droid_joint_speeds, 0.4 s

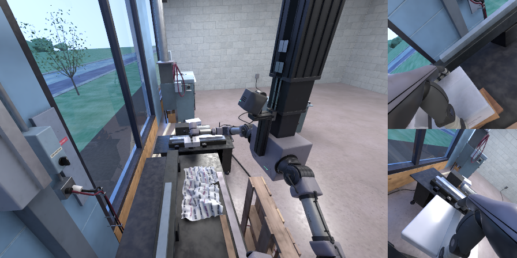R joints 6 62 82 29 -90 87, 389 -734 1008, 1 7 -100, -8 -99 -7, 96, tips 15 -13 122, 26 105 124, 5 105 126, -16 104 123, -39 97 106. L joints 16 63 104 64 -80 5, 499 520 1101, -8 1 -100, -99 14 8, 96, tips 15 5 124, 28 -124 113, 5 -124 116, -18 -124 110, -41 -108 99. Torso joints 516. Base. Camera 609 681 1922, -15 -86 -48, -98 20 -4

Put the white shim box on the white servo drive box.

[0.00, 0.00, -0.01, 0.00, 0.00, 0.00, 0.08, 0.003, 0.000, 0.000, 0.000, 0.002, 0.000, 0.000, 0.003, -0.002, 0.000, 0.000, 0.000, 0.002, -0.007, 0.004, 0.00, 0.00, 0.00, 0.00, 0.00, 0.00, 0.00, 0.000, 0.000, 0.000, 0.000, 0.000, 0.000, 0.000, 0.000, 0.000, 0.000, -0.002, 0.000, 0.000, 0.000, 0.000, 0.000, -0.025, -0.274, -0.029]
